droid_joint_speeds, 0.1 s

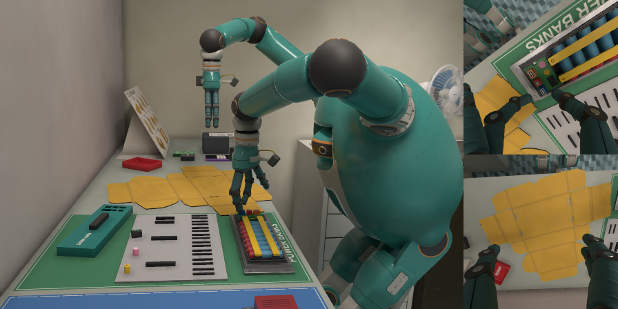R joints 154 64 -113 106 -55 76 151, 465 -130 211, 0 0 -100, 0 100 0, 126, tips 0 -75 146, 12 74 147, -12 74 147. L joints 122 80 -98 130 -83 69 128, 398 194 54, -1 -5 -100, 57 82 -5, 71, tips 0 26 145, 12 -104 128, -12 -21 147. Torso joints 391. Base. Camera 538 1155 386, -11 -97 -22, -99 10 3

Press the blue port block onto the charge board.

[0.01, 0.00, 0.00, 0.01, 0.00, 0.00, 0.01, 0.00, 0.000, 0.000, 0.000, 0.000, 0.000, 0.000, 0.000, 0.000, 0.000, -0.01, -0.14, 0.05, -0.01, 0.06, -0.01, 0.12, 0.46, 0.000, -0.010, 0.004, 0.000, 0.000, 0.000, 0.000, 0.000, 0.000, 0.000, 0.000, 0.000, 0.00]
